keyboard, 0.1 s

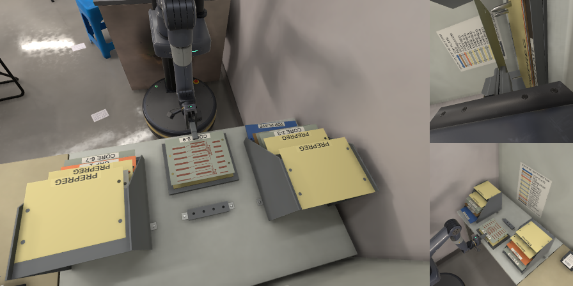R -16 727 390, 23 -1 -97, 0 100 -1, 0. Base. Camera 798, 7 89 45, 100 -8 0

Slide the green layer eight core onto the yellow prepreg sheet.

> d1 f1 w1
